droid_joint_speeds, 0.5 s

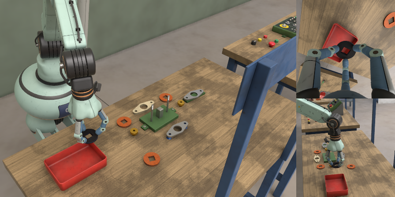R joints 29 18 87 6 66 -24, 441 -238 141, 0 1 -100, 99 -14 0, 42, tips 0 -27 145, 26 14 146, -25 14 146. Torso joints 190. Base. Camera 971 -649 791, -47 63 -61, 78 62 5

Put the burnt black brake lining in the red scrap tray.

[0.13, 0.20, 0.00, 0.03, -0.18, -0.17, 0.81, 0.000, 0.000, 0.000, 0.000, 0.000, 0.000, 0.000, 0.000, 0.000, 0.000, 0.000, 0.000, 0.000]
